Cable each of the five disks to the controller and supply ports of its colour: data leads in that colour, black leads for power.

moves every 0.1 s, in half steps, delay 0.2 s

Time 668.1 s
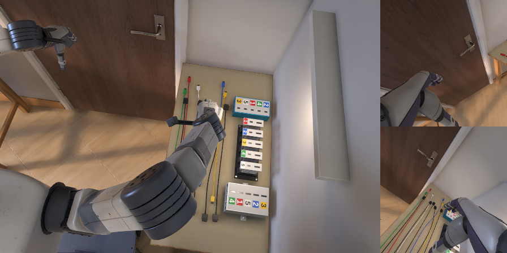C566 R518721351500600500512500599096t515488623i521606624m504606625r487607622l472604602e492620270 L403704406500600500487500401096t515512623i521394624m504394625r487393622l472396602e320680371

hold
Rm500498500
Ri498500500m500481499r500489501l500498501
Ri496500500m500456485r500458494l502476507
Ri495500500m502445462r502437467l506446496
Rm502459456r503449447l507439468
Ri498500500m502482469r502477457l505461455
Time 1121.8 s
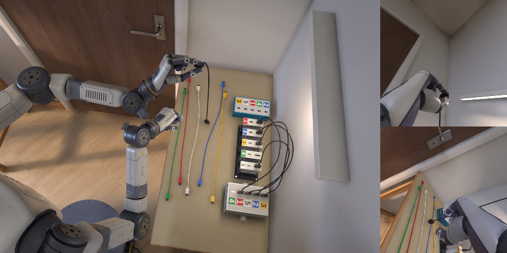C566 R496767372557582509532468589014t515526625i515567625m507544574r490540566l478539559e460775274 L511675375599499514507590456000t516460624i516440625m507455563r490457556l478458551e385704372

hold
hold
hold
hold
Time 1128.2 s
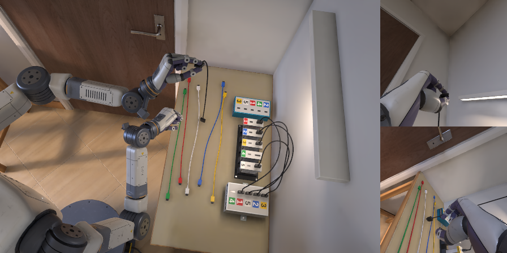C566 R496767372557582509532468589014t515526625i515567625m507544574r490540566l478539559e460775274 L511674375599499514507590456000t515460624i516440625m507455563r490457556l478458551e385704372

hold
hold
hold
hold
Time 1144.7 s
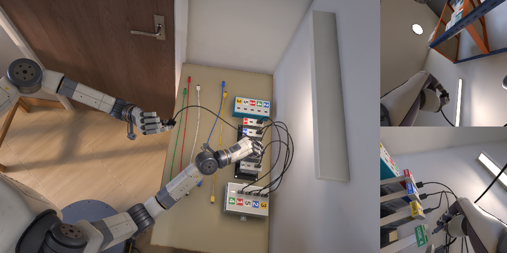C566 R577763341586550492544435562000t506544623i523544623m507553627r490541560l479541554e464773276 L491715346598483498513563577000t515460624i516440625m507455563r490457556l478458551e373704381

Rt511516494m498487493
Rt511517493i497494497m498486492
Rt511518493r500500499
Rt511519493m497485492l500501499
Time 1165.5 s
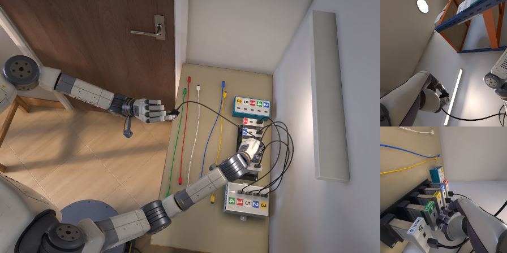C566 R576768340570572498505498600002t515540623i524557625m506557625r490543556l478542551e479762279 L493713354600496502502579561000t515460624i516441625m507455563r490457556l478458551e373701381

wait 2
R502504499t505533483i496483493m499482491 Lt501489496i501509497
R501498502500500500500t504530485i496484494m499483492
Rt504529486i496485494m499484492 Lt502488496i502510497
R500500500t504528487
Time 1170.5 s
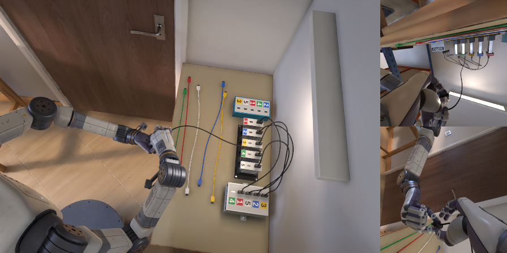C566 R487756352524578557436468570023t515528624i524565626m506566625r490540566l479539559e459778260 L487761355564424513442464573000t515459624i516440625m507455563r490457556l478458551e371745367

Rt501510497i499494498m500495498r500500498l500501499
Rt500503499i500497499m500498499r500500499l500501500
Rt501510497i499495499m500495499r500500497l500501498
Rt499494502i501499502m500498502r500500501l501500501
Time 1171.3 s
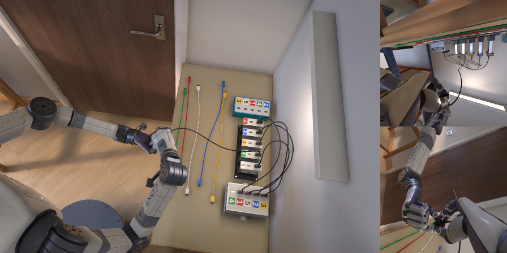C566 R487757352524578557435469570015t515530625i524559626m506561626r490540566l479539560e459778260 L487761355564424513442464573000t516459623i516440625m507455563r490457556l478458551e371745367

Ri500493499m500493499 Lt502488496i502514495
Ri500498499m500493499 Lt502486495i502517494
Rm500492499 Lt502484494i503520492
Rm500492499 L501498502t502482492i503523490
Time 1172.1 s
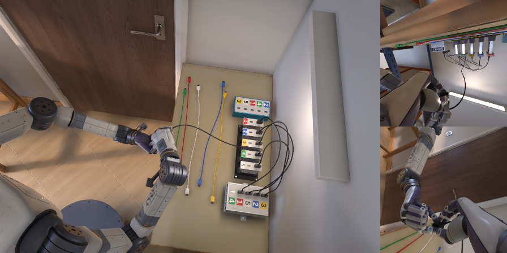C566 R487757352524578558435468569008t515530624i524553625m507554628r490540566l479539560e459778261 L487762355564424513442464573000t516456623i517439625m507455563r490457556l478458551e371745367

Rt503527490i497488495m498484491r500500497
Rr500500497l501500497
Rt503525490r500500497 Lt502482492
Rr500500497l501501498
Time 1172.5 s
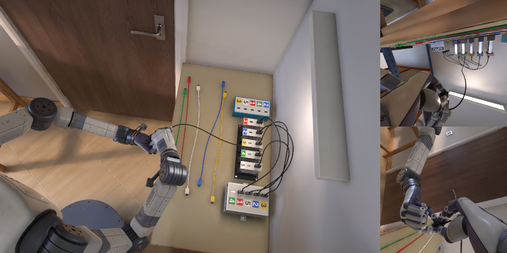C566 R487756352524578558435468570003t515535624i524552625m509554627r490540562l479539556e459778261 L487762355563424514441464573000t516455622i516438626m507455563r490457556l478458551e371745367

Rr500500497l500500498
Rl500500498
Rr500501497l500500498
Rl500501498
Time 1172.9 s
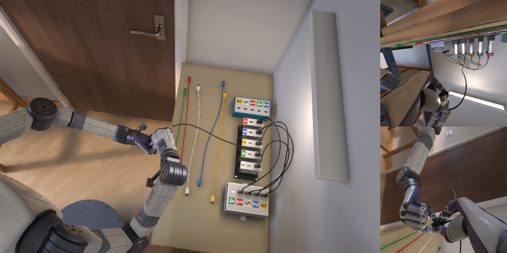C566 R487756353524578558436468570003t516535624i524552625m509554627r491540559l479540553e459778261 L487762355563424514441464573000t516455622i516438626m507455563r490457556l478458551e371745367

hold
Rr499501499l500501499 Lt502483493
Rl500501499 L501498504t501491496i502515495
Rr499502499 L501500504t500500499i500501500
L501502504t500502500i500498500
Lt500505501i500497500
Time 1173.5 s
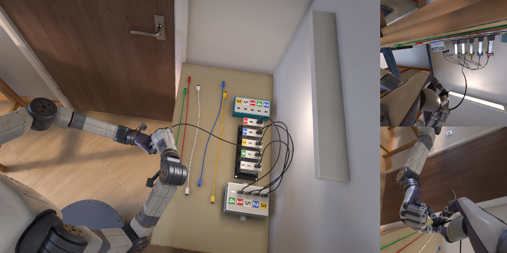C566 R487757353524578558436468570003t515535624i524552625m509554627r490542556l478542551e459778261 L487762355563423514441465573000t516455622i515437626m507455563r490457556l478458551e371745366

L501502502t500512502i500497499m500500502r500501502l500501501e497506497
L498504501t500517502i500497499m500501506r500500504l501503503e494512496
L494508500t500521503i500499499r500501505l501502505e492512497
L490512497t500509501i500501500m499500506r500503505l500501503e490510497
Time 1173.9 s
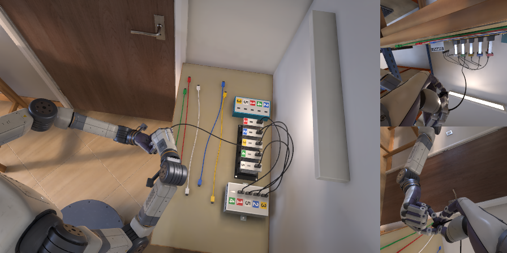C566 R487757352524578557436469570003t515535624i524552625m509553627r490543556l478542551e459779260 L487762356563423514441465573005t516464623i515432625m507456565r490458558l478460552e371746366

L490512497t500501501i500504501m499500506r500503504l500500502
Lm500500502r500502503l500500502
Lm500500502r500500502
Lt499499500m500500502r500500502
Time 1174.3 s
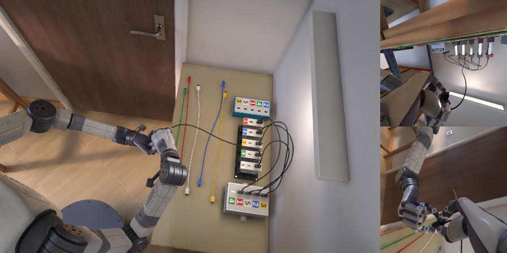C566 R487757352524578557435469570003t515535624i524552625m509553627r490543556l478542551e459778260 L485764355563423514441465573012t516472624i515434626m506456572r490460563l478461556e369748365

Li499502499l501500502
Lr500499502
Li500502499
Ll500500501
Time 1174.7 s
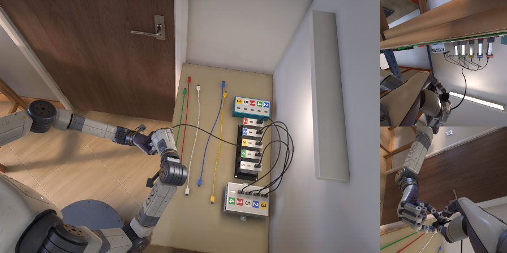C566 R487757352524578557436469570003t516535624i524552625m509553627r490543556l478542551e459778260 L485764355563424514441465573010t515471624i515435626m506456574r490460566l479461558e369748365

Ll500500501
R502498499500502500500
R505490492500504496500 L497502499
R512484482498508490500 L495506498i500502499
R525488475497514482500 L491510499
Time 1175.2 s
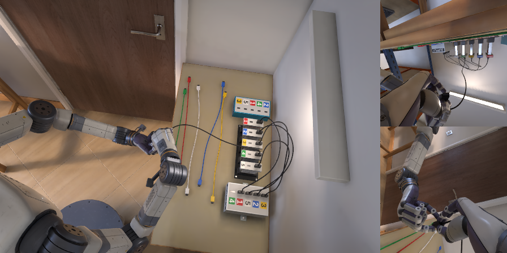C566 R487757352524578557436469570003t516535624i524552625m509553627r490543556l478542551e459778260 L485764355563423514441465573010t515471624i515435625m506456574r490459567l479461559e369748365

R537500475496520474500e500502478 L489512498
R549512477495526465500e489506472 L488514496i500499500
R559522479495532459500t502527489i496486494m496484491e481508469 L485516495i500499501
R563532480494534457500e474510465 L486516497
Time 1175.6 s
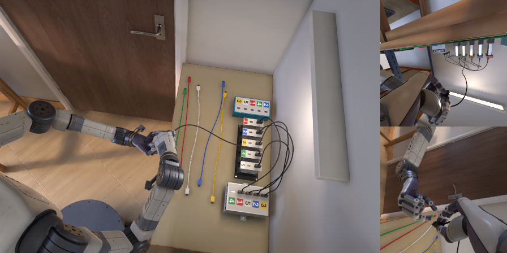C566 R494755347541575552440479578003t516534624i524552625m509553626r490543556l478542551e459779256 L484766355563424514441465573009t515471624i515437625m506456574r490459567l479461559e368749365

R565536479494534457500e467512470 L483518496
R570534477491538461500 L483518496
R575528473487540466500 L483520496
R580518469484544481500 L486518497
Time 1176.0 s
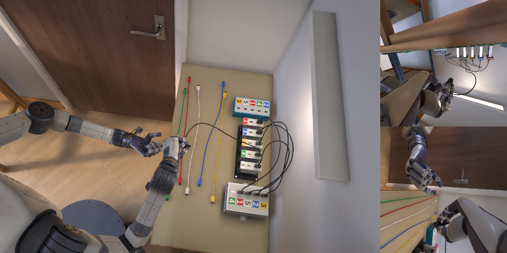C566 R508761342572560535457498590003t515534624i524551625m505552626r490543556l478542551e453781250 L481770354563424514441465573010t515471624i515435626m506456574r490459567l479461559e366751365

R582508464483546494500e503498546 L486518497
R581494460483548511500 L484518498
R574484458483546522500 L483518496
R564474460484542530500 L486518497
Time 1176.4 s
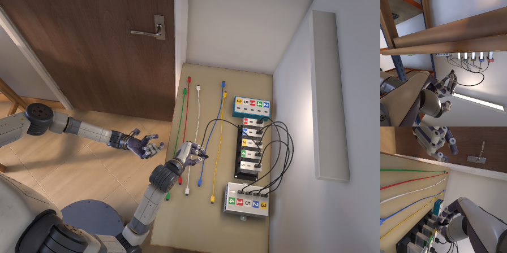C566 R525764334584554505487513598003t515534624i524551625m505552626r490543556l478542551e454780257 L477773353563424514441465573010t515471624i515436626m506456574r490459567l479461559e364753365

R556472463485536534500 L488516496
R544474470490530534500 L489514498
R534478476492524529500 L489512498
R522482481495516521500 L491508499
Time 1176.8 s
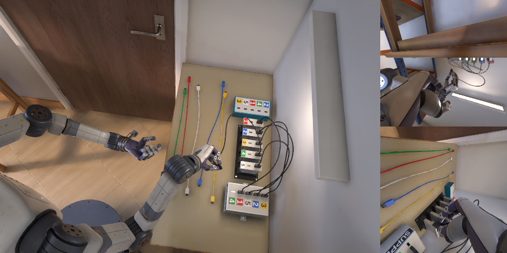C566 R537760325568569477510523597003t515534624i524551625m505552626r490543556l478542551e466773271 L475777353563424514441465573010t515471624i515436626m506456574r490459567l479461559e362755364

R514486486497510514500 L495506498
R508492493498506507500 L497502499
hold
hold
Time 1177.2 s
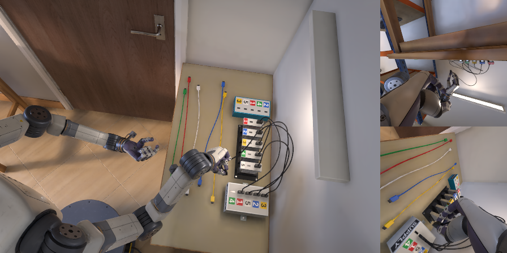C566 R540757321555577468517527595003t515534624i524551625m505552626r490543556l478542551e472769276 L473778352563424514441465573010t515471624i515436626m506456574r490459567l479461559e362756363

hold
hold
hold
hold
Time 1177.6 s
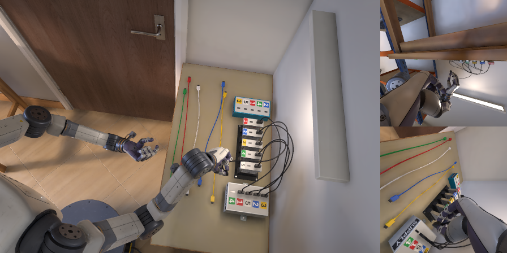C566 R540757321555577467517528595003t515534624i524551625m505552626r490543556l478542551e472768276 L473778352563424514441465573010t515471624i515436626m506456574r490459567l479461559e362755364

R505500502496510501500
R510502505492522501500
R519502504491532504500
R527506498493538509500
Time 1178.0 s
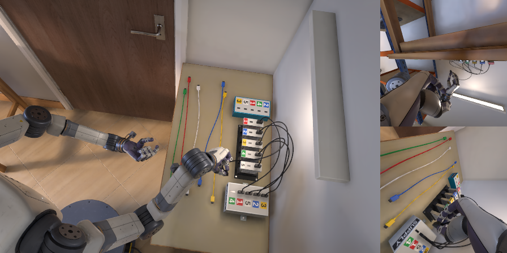C566 R541756321553577464521529593003t515534624i524551625m505552626r490543556l478542551e473767277 L473778352563423514441465573010t515471624i515436626m506456574r490459567l479461559e362755364

R535510486503536518500
R542514475512530525500e516474526
R542518464524516529500
R540520461531502531500
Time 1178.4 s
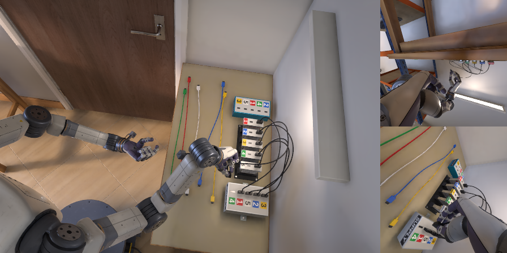C566 R546758319535580452540534585003t515534624i524551625m505552626r490543556l478542551e476762283 L473778353563424514441465573010t515471624i515436626m506456574r490459567l479461559e362755364

R535522457537494529500
R529524459538490526500
R520532462539484517500
R512536470539478506500
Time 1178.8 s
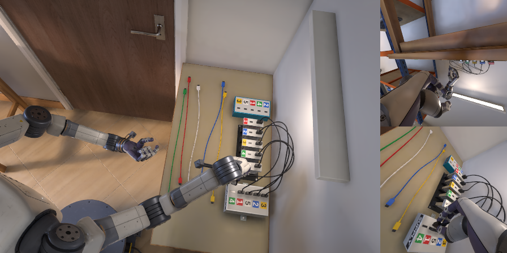C566 R553763312516594471536522591003t515534624i524551625m505552626r490543556l478542551e480760281 L473778352563424514441465573010t515471624i515436626m506456574r490459567l479461559e362755363

R497538482533478496500
R488536492525480488500
R488532496516484487500
R490528497512490491500
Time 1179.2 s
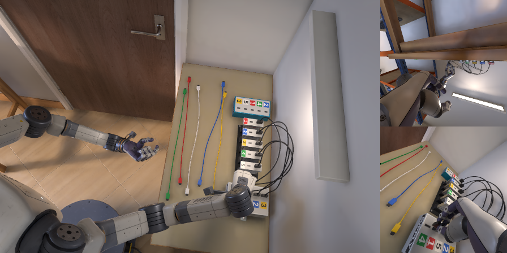C566 R554770308515599497522500598003t515534624i524551625m505552626r490543556l478542551e476765277 L473778352563424514441465573010t515471624i515436626m506456574r490459567l479461559e362755363

R497516499
hold
hold
R498500501
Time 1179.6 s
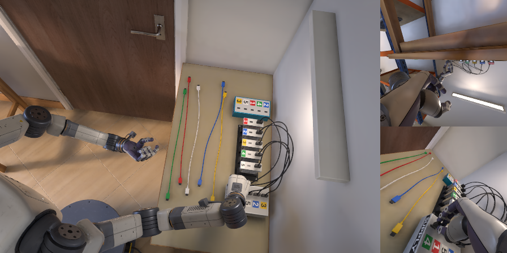C566 R553775307521598505516492598003t515534624i524551625m505552626r490543556l478542551e473768275 L473778352563424514441465573010t515471624i515436626m506456574r490459567l479461559e362755363

Re498498507
hold
hold
R500500500500498500500
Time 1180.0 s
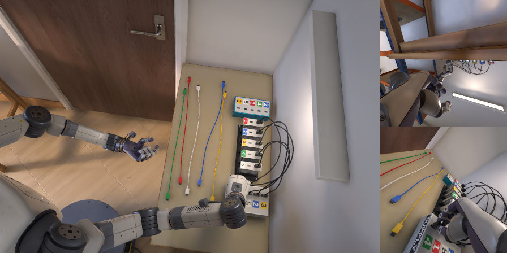C566 R553775307521598504516492598003t515534624i524551625m505552626r490543556l478542551e472768276 L473778352563423514441465573010t515471624i515436626m506456574r490459567l479461559e362755363

hold
hold
R500502500501496502500
R502506499503494503500
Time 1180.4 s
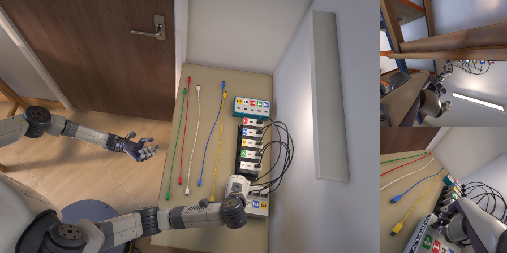C566 R553775307521598505515492599003t515534624i524551625m505552626r490543556l478542551e473768276 L473778352563424514441465573010t515471624i515436626m506456574r490459567l479461559e362755363

R502506499503494503500
R500506500
R500504500
R500506500
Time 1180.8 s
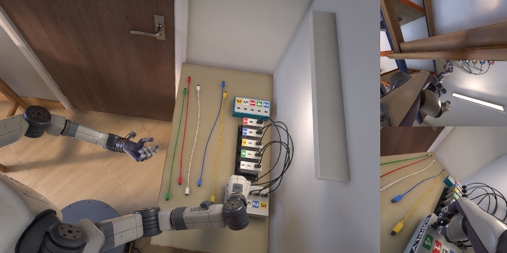C566 R553776308519598507512491599003t515534624i524551625m505552626r490543556l478542551e473767276 L473778352563424514441465573010t515471624i515436626m506456574r490459567l479461559e362755363

R500508500
R500510500
R500514500
R502516499
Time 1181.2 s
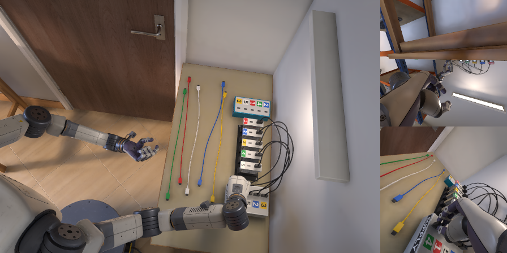C566 R553777307519598507512491599003t515534624i524551625m505552626r490543556l478542551e473768275 L473778352563423514441465573010t515471624i515436626m506456574r490459567l479461559e362755363

hold
hold
hold
hold
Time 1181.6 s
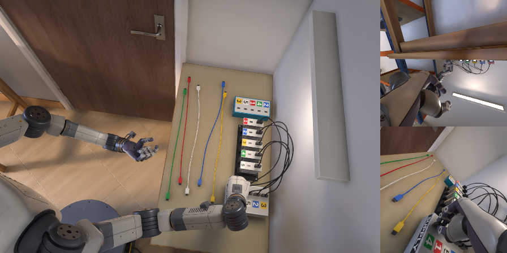C566 R553777307520598507512490599003t515534624i524551625m505552626r490543556l478542551e473768275 L473778352563423514441465573010t515471624i515436626m506456574r490459567l479461559e362755363

hold
Rt505537481i494482491m499479487
R502516499t506540479i494481490m499478486
Ri494480490
R501518497m498477486
R501528497t506540479
R502540495i495479490
R502548493
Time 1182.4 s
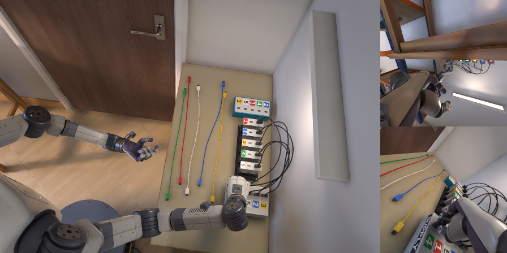C566 R553777307520598507512490599002t515534624i523552625m506552626r490543556l478542551e473768275 L473778352563423514441465573010t515471624i515436626m506456574r490459567l479461559e362755363

R503554492
R505558492497500503500
R505566492
R505568492
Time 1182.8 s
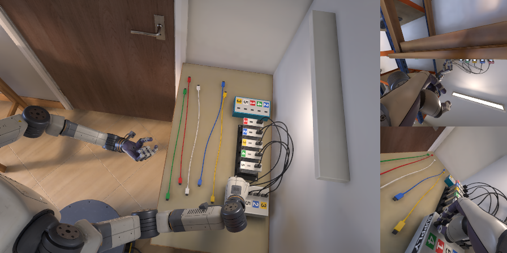C566 R553779307521597508511489599002t515535624i524552626m506552626r490543556l478542551e472769274 L472778353562423514441465573010t515471624i515436626m506456574r490459567l479461559e362755363

R505564492
R504542494
R505530496
R504518499e498500507
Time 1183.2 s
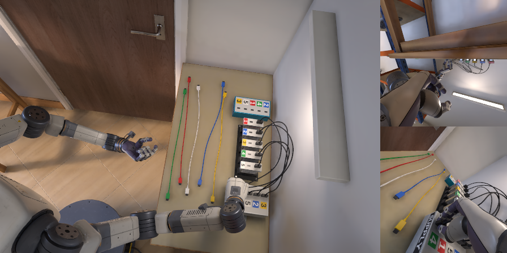C566 R553780307522597509511489599002t514536623i524553626m506553627r490543556l478542551e471769273 L472778352562423514441465573010t515471624i515436626m506456574r490459567l479461559e362755363

R502508499
R502502499
R502500499
R502500499
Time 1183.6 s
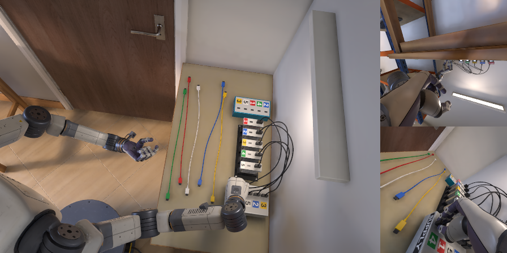C566 R553780307520598507512490599002t514535623i524553626m506553627r490543556l478542551e472769275 L473778352563423514441465573010t515471624i515436626m506456574r490459567l479461559e362756364

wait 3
Rt506540479i494477489m497476485
hold
hold
R500498500
R501496502
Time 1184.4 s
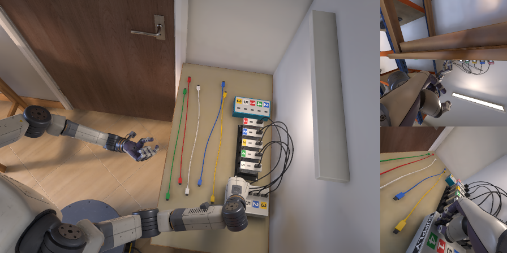C566 R553780307519598507512491599002t515535624i524552626m507552627r490543556l478542551e472769275 L473778353563423514441465573010t515471624i515436626m506456574r490459567l479461559e362755364

R501498502
R500500500t506540479m496476485
Rt504531486i496485493m498484490r500499502l500499501
Rt502511496i500502499m499500496r500499503l501498505
Rt501496500i501510499m500512499r500498508
Rt501494500i503513499m501513498r500499506l501499507
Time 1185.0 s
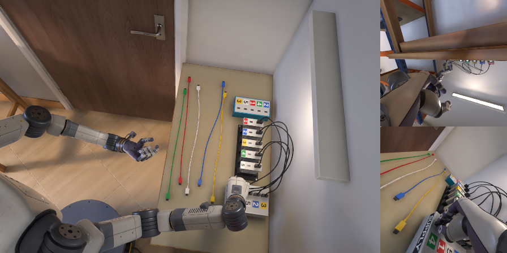C566 R553780307519598507512491599003t514535624i521553626m506553626r490542557l478540552e472769275 L473778352563423514441465573010t515471624i515436626m506456574r490459567l479461559e362755364

Rt500492501i501512499m500512500r500499505
Rt500495501i500505500m500504500r500500504
Rt500499500r500500505l500500501
R498502501500500500500t500501500i500498500m500498500r500500505
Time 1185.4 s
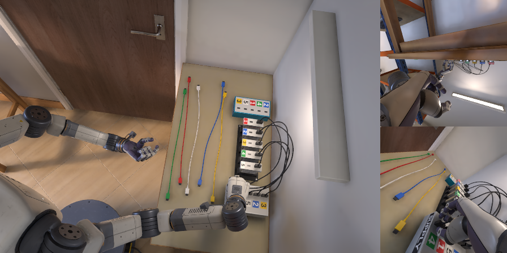C566 R553779307519598507512491599024t515528624i524567625m506567625r490540564l479539559e472769275 L473778353563423514441465573010t515471624i515436626m506456574r490459567l479461559e362755364

R484496502501500497500
R465490505500500494500i500499500
R444480505497500486500e454532481
R426474503496500480500e445542453
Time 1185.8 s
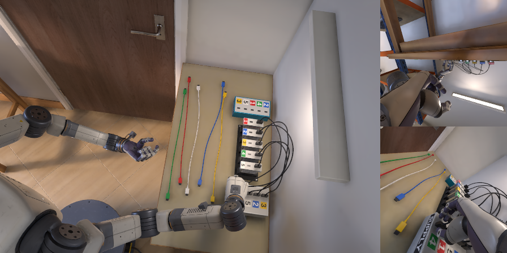C566 R550778308521597507512490599021t515529624i524565625m506565625r490540569l479539559e469770275 L473778352563424514441465573010t515471624i515436626m506456574r490459567l479461559e362755363

R412464500498500473500r500500499e437548421
R404460501498500468500r500500498e437542404
R408462499495500465500e446530399
R418466500496498467500r500500498e456520403
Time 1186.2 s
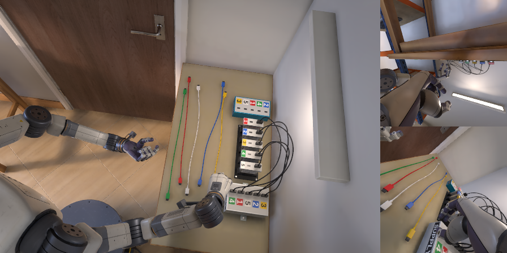C566 R534772308539592505510491599021t515529624i524565625m506565625r490540568l479539559e457779262 L473778352563423514441465573010t515471624i515436626m506456574r490459567l479461559e362755364

R437472499498498473500e466512429
R456480498498500479500e476506449
R476488499499500487500e487502471
hold
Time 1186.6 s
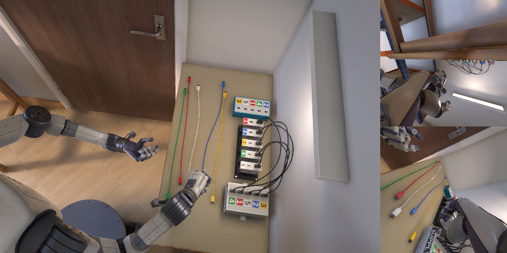C566 R521765308556583502508492599021t515529624i524565625m506565625r490540567l479539559e449782247 L473778352563423514441465573010t515471624i515436626m506456574r490459567l479461559e362756364

hold
hold
hold
hold
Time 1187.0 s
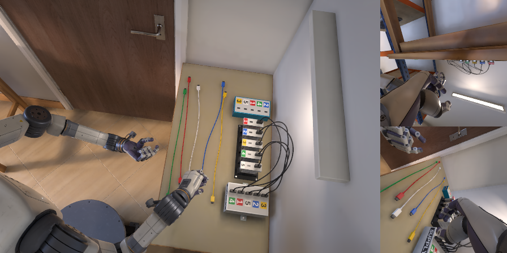C566 R520765308558581502508491599021t515529624i524565625m506565625r490540567l479539559e449782245 L473778353563424514441465573010t515471624i515436626m506456574r490459567l479461559e362755364

Rt500499500i500502501
Rt499490502i499512503m499493496
Rt500476502i497527502m499480476
Rt500466499i494534498m500479459
Rt501469497i493528496m501488462
Rm501499476
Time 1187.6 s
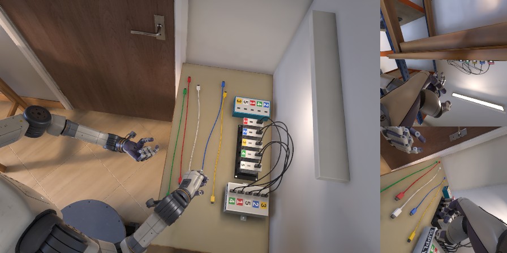C566 R520765308558581502508491599039t515513627i522584628m505549610r490540567l479539559e449782245 L473778353563424514441465573010t515471624i515436626m506456574r490459567l479461559e362756364

Ri497506498m500501489
Rm500500495
Rm500500497
R500502500500502500500t500508501i500492502
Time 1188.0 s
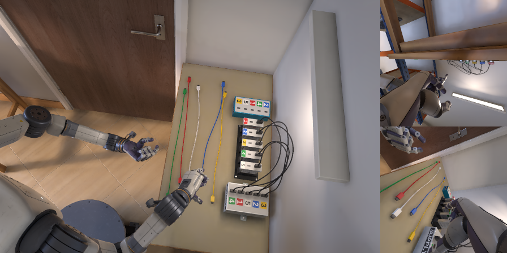C566 R520765308558581502508491599071t515488623i516606624m506544576r490540567l479539559e449782245 L473778353563424514441465573010t515471624i515436626m506456574r490459567l479461559e362756364

R509508501502510499500t500516501i500483499
R520516501504520499500t500515499i500484498e488502496
R530526501507532497500t500511494i500488491e490500485
R539532502509542496500t500511487i501488484e495500481
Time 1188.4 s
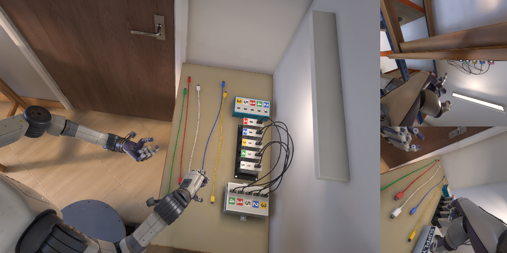C566 R522766308558581499515490598049t516502624i515590624m506544574r490540567l479539559e447782245 L473778353563423514441465573010t515471624i515436626m506456574r490459567l479461559e362755364

R545536504512550498500t500511484i501489486e496500491
R545536506512556498500t501511488i501490492e495502510
R540536508512558498500t501512494i501491498e502502521
R534532510511560500500t500502498i500499499r500500499e514500525
